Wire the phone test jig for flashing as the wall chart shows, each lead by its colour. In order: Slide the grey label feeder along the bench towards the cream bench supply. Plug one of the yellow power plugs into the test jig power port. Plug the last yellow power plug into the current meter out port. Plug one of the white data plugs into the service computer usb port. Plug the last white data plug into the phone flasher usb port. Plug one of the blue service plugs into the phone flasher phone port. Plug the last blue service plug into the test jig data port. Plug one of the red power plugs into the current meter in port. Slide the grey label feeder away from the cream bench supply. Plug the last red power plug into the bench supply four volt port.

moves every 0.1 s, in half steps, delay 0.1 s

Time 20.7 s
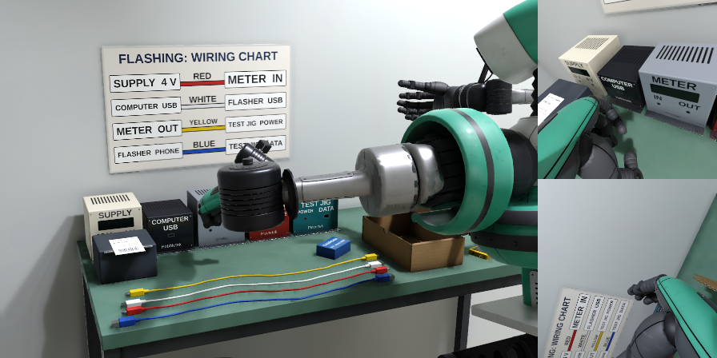C514 R575536599404489527522538590096t515488623i521606624m504606625r487607622l472604602e694540587 L478610579513593533593500462012t517472606i518433608m506457574r490460566l479461560e493560468

L603508508505532497500t500501500i500501500
L602508507505532497500t501497500
L603508504505532497500
L603508501504532495500t500499499i500502499
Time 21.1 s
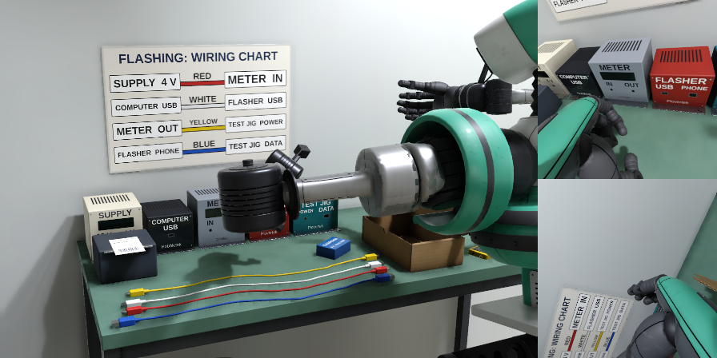C514 R575536599404489527522538590096t515488623i521606624m504606625r487607622l472604602e694540587 L501612581523592532581500441014t517474607i518434608m506457574r490459566l479461560e493561467

L604508498504532495500t500495498i501506497m500500499r500500498l500500498
L604508496502532496500t500499500i500501500m500500501r500501500l501500500e497504507
L603508494502532496500t500497500i500502500m501500500r500501500e498502514
L602506490504532495500t500500501i499497501m500500501r500500501l500500501
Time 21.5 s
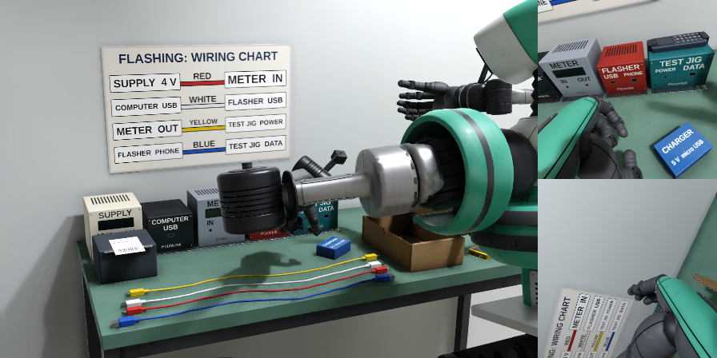C514 R575536599404489528522538590096t515488623i521606624m504606625r487607622l472604602e694540587 L524614580533590527564500423009t517471606i518437607m506457574r490460565l479461559e493562468

L598506487504530495500i500498501
L591506488502528496500
L575504489502522496500
L550504492500514497500
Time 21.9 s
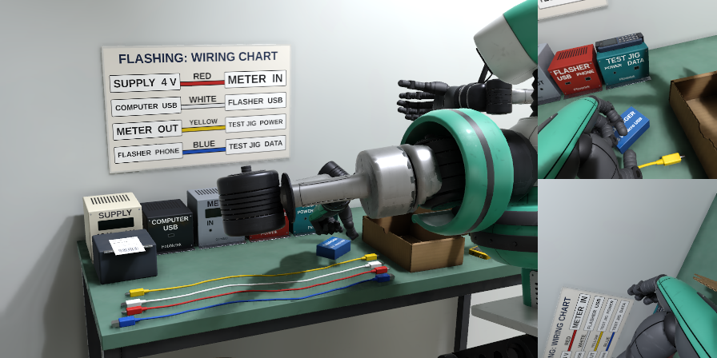C514 R575536599404489528522538590096t515488623i521606624m504606625r487607622l472604602e694540587 L546615577541589521546500411010t517471606i518435608m506457574r490460566l478461560e493564472

L527502496500508497500
L509500499
L502500499500502500500
hold
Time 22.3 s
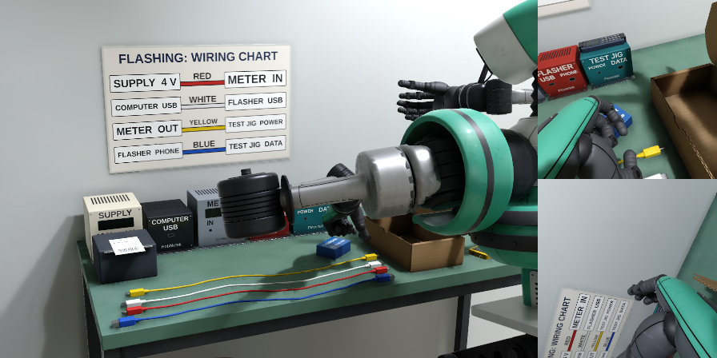C514 R575536599404489527522538590096t515488623i521606624m504606625r487607622l472604602e694540587 L551616576543588520541500409010t517471606i518435608m506457574r490460566l478461560e493566474

hold
L515512507500504500500
L528528515500506500500
L529540514500506500500
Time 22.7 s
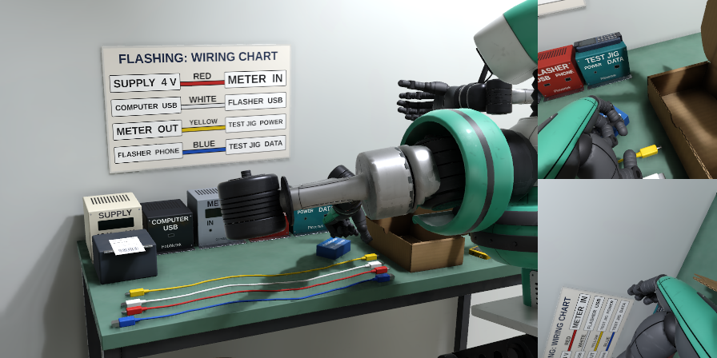C514 R575536599404489528522538590096t515488623i521606624m504606625r487607622l472604602e694540587 L553618577543588518539500408010t517471606i518435608m506457574r490460566l478461560e493566475

L521544510500506500500
L512538506
L503532500
L500518497
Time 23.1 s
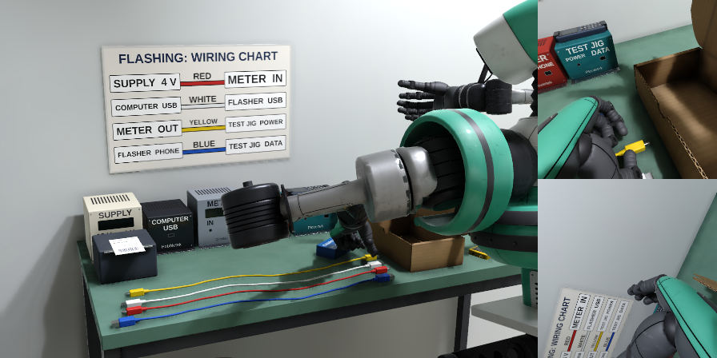C514 R575536599404489528522538590096t515488623i521606624m504606625r487607622l472604602e694540587 L557627579544588517536500407010t517471606i518435608m506457574r490460566l478461560e494572480

hold
L500500500
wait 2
L498502501
L500506503500502500500
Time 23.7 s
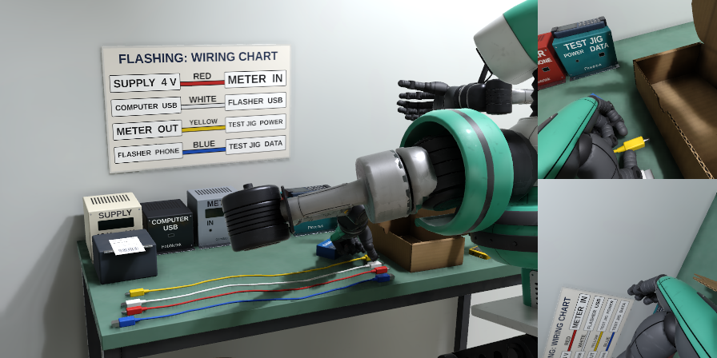C514 R575536599404489527522538590096t515488623i521606624m504606625r487607622l472604602e694540587 L557628579544588517536500407010t517471606i518435608m506457574r490460566l478461560e494573480

L500510503
L500510500
L500500500
hold
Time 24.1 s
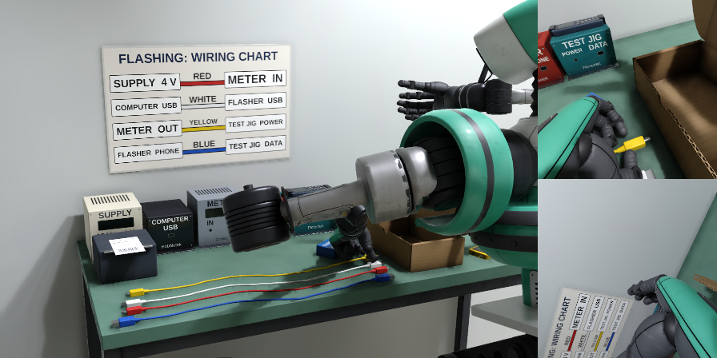C514 R575536599404489527522538590096t515488623i521606624m504606625r487607622l472604602e694540587 L556630580544588517535500406010t518471606i518435608m506457574r490460566l478461560e494573480

hold
hold
hold
Lt499501501
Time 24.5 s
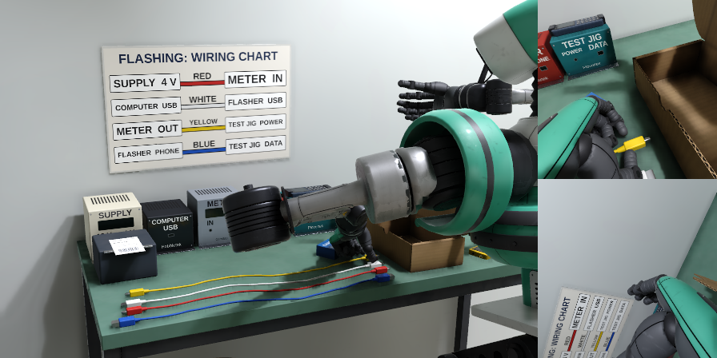C514 R575536599404489528522538590096t515488623i521606624m504606625r487607622l472604602e694540587 L556630580544588516535500406010t518471606i518435608m506457574r490460566l478461560e494573480

Lt500500501i500501500
Lt500495500i500505500
hold
Li501505500
Li501506500
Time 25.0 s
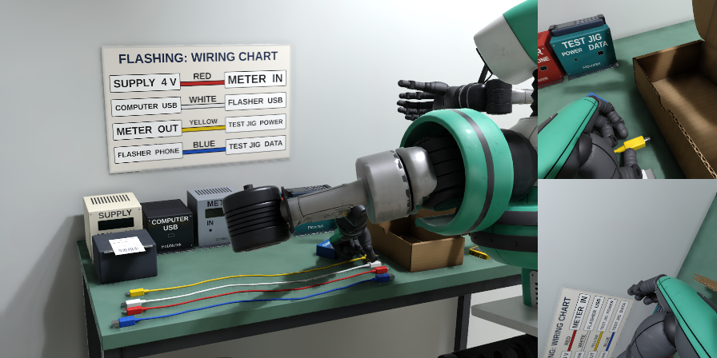C514 R575536599404489527522538590096t515488623i521606624m504606625r487607622l472604602e694540587 L556629580544588516535500406006t518468607i518438608m506457574r490460566l478461560e494573480

L500500500
Lt499498500i500506500
Lt500501500i500501499
Lt501491495i502510494m500500498r500500498l501500498
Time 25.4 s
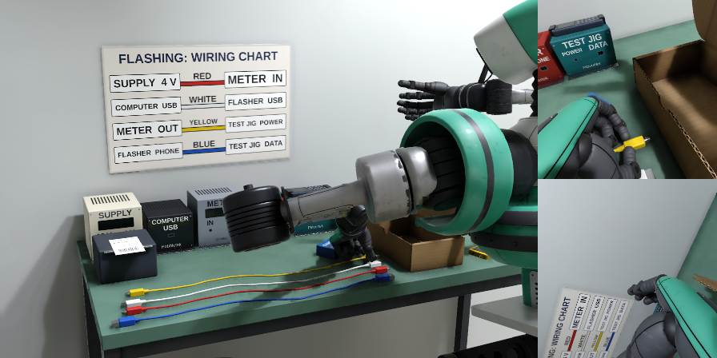C514 R575536599404489528522538590096t515488623i521606624m504606625r487607622l472604602e694540587 L556629580544588516535500406001t518466607i519443609m506457574r490460566l478461560e494573480

Lt502482489i504517487m500500497r500500497
L500502500t502479487i504519486l501499497
Lt502484491i503516489m500500497r500500497
Lt501489493i502512492m500500497r500500497l501499497
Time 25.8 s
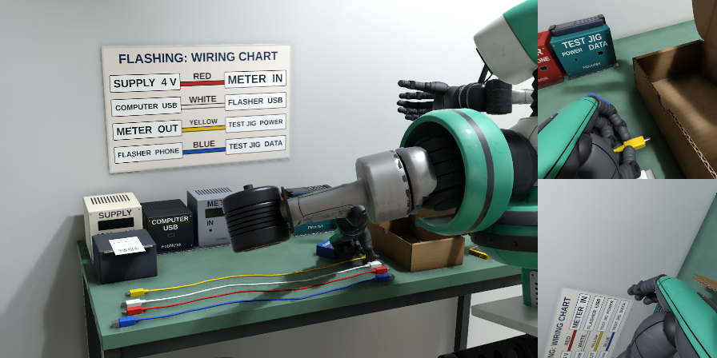C514 R575536599404489527522538590096t515488623i521606624m504606625r487607622l472604602e694540587 L556630580544588517535500406001t518466606i519443608m506457571r490460564l479461558e494573480

Lt501486492i503515490m500500497
Lt501484490i503516488m500500497r500500497l500500498
Lt500488494i500513492m500500497l500500498
Lt501488493i502513491m500500497r500499497l500500498
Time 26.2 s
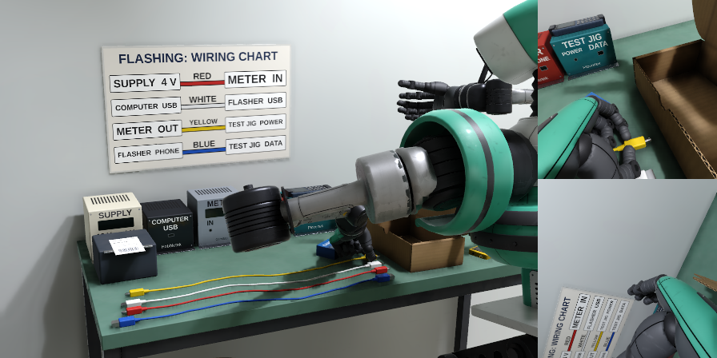C514 R575536599404489528522538590096t515488623i521606624m504606625r487607622l472604602e694540587 L556630580544588517535500406001t518466606i520443608m506457568r490460561l479460555e494573480

Lt501485491i502516489m501500497r500499497l500499498
Lt502482489i502518487l500499498
Lt503480487i505520485m500499498r500499498
L500498500t503477484i505522482l500499499
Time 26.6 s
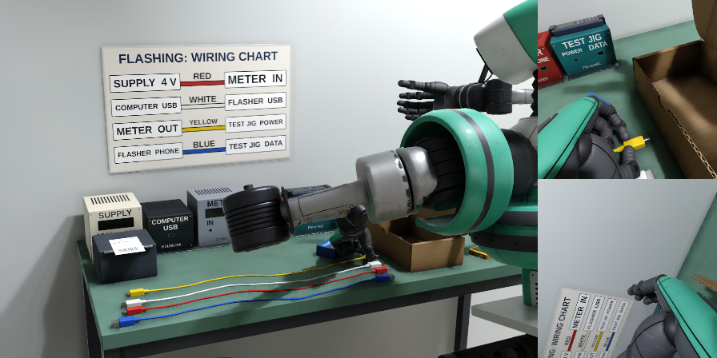C514 R575536599404489528522538590096t515488623i521606624m504606625r487607622l472604602e694540587 L556630580544588517535500406001t518466606i519443608m507457564r490459557l478459552e494573480

L504492502m500499499r499499499
L512488506t502478486i505521484m500499499r499499499
L526490516t501482489i504518488m500499498l500499499
L534498525t501487491i503514491r500499498
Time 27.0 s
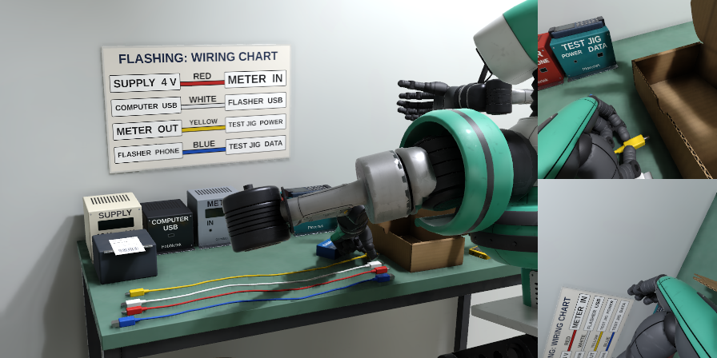C514 R575536599404489528522538590096t515488623i521606624m504606625r487607622l472604602e694540587 L557628580544588517535500406001t519466607i519444608m507455563r490458556l478458551e494574481

L529508521t500490493i502511493r500499499
L516512513
L508508504m500500501
hold
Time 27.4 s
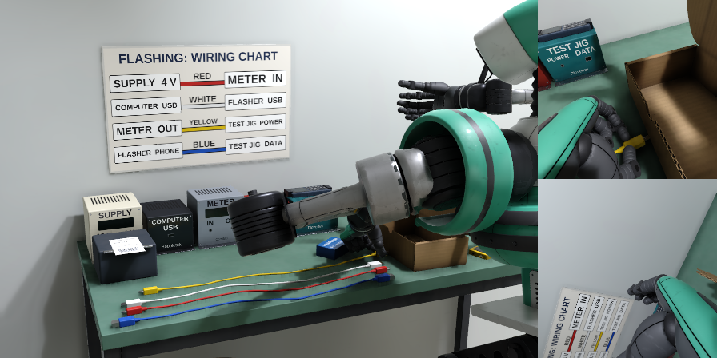C514 R575536599404489528522538590096t515488623i521606624m504606625r487607622l472604602e694540587 L563629585544588516535500406002t519466607i518444608m506455561r490457555l478457550e496578488

Lt501487492i503513491r500500501l500501501
Li503513492
Lt500492496i502508495
Lt500497499i501503499r500500499l500499499
Lt500501500i500499500
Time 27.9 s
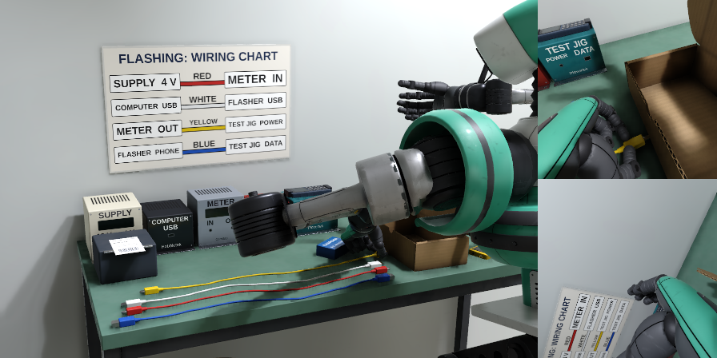C514 R575536599404489527522538590096t515488623i521606624m504606625r487607622l472604602e694540587 L563630585544588517535500406002t519466606i518443608m506455562r490457556l477458551e496578488

Lt500502500
Lt500502500i499497500
Lt500503500
Lt500505500i499492500m500501502r500501502l501501502
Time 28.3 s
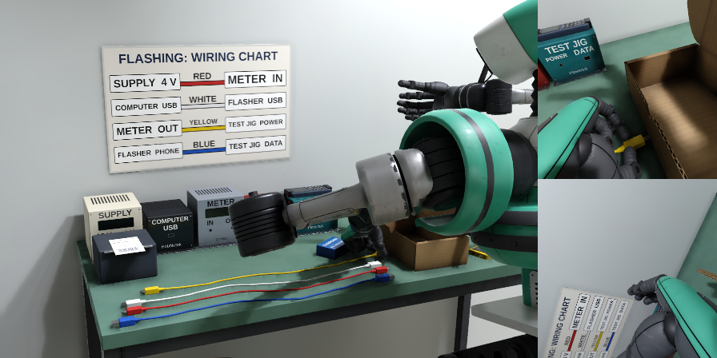C514 R575536599404489528522538590096t515488623i521606624m504606625r487607622l472604602e694540587 L563630585544588517535500406004t519468606i518442608m506455562r490457555l477457550e496578488

Lt499504500m500501506r500502506
Lt499502500i500495500r500501505l501502504
Li500499500m500500506r500501508l501502504
Lm500500506l501502506
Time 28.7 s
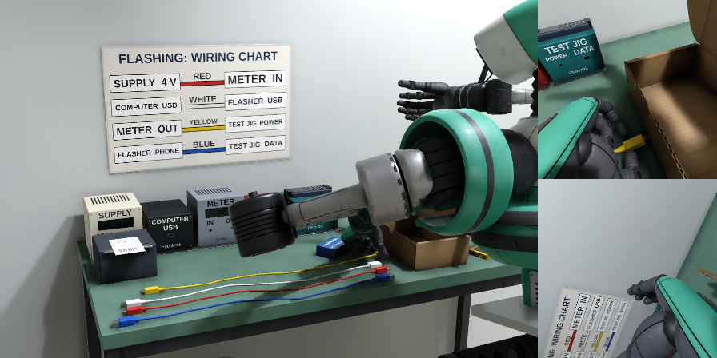C514 R575536599404489528522538590096t515488623i521606624m504606625r487607622l472604602e694540587 L563630585544588517535500406012t518472606i518435608m506456567r490459559l478458552e496578488

Lt500499500r500501505
Lm500501504r500500502l500501504
Ll500500502
Ll500500501
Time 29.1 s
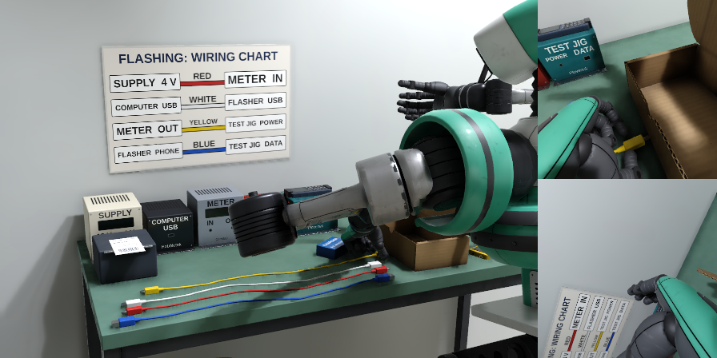C514 R575536599404489528522538590096t515488623i521606624m504606625r487607622l472604602e694540587 L563630585544588517535500406010t518471606i518435608m506457574r490460566l478461559e496578488

hold
L499498498500496503500
L499496498500494503500
L502496499500492500500
L502496499500492500500
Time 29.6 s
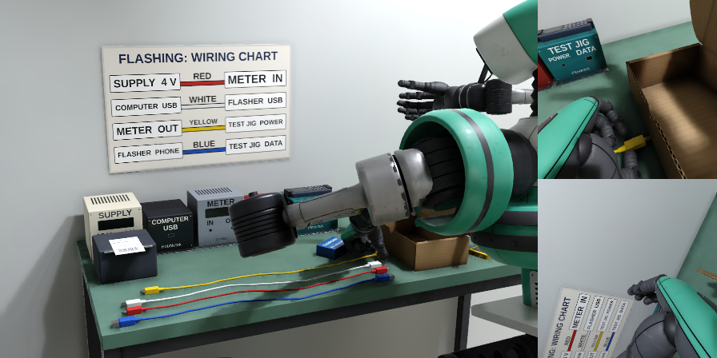C514 R575536599404489528522538590096t515488623i521606624m504606625r487607622l472604602e694540587 L563629585543589517537500407010t518471606i518435608m506457574r490460566l478461559e496579488

hold
L500498500500498500500
hold
hold
